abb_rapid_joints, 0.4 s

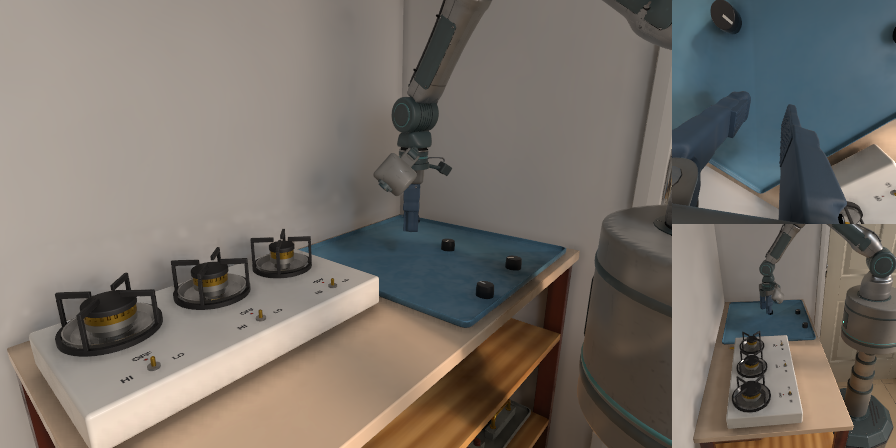R joints -1 47 100 1 32 -45, 595 9 96, 1 1 -100, -70 71 0, 42. Torso joints 317. Base. Camera -118 664 387, 81 -51 -28, -54 -84 -3
MoveAbsJ [-0.7,47.1,100.3,0.8,31.9,-44.6], vmax, fine, tool0;
g_MoveTo 42.0;
Set_torso [317.1];
Set_base [0.0,0.0,0.0];

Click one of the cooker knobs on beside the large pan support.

MoveAbsJ [8.9,50.8,97.6,0.3,30.9,-48.6], vmax, fine, tool0;
Set_base [0.0,-0.1,0.0];
